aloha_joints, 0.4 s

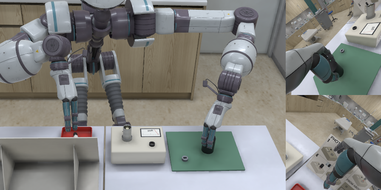R joints 108 58 -50 136 65 -102 65, 610 -198 986, 0 0 -100, 100 0 0, 119, tips 21 -14 152, 30 130 154, 6 130 155. L joints 140 83 -113 119 88 -43 -1, 647 363 802, 0 -1 -100, -80 60 -1, 45, tips 22 -25 153, 30 -91 154, 6 -90 154. Torso joints 279. Camera 1825 -280 1935, -78 23 -58, 25 97 5
[2.439, 1.440, -1.970, 2.078, 1.535, -0.759, -0.020, 0.38, 0.022, -0.025, 0.153, 0.030, -0.091, 0.154, 0.006, -0.090, 0.154, 1.888, 1.008, -0.868, 2.371, 1.130, -1.776, 1.143, 1.00, 0.021, -0.014, 0.152, 0.030, 0.130, 0.154, 0.006, 0.130, 0.155, 0.279]

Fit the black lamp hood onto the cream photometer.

[2.472, 1.451, -1.909, 2.090, 1.581, -0.840, -0.021, 0.25, 0.023, -0.042, 0.150, 0.030, -0.079, 0.152, 0.006, -0.082, 0.152, 1.888, 1.008, -0.868, 2.371, 1.130, -1.776, 1.143, 1.00, 0.021, -0.014, 0.152, 0.030, 0.130, 0.154, 0.006, 0.130, 0.155, 0.279]
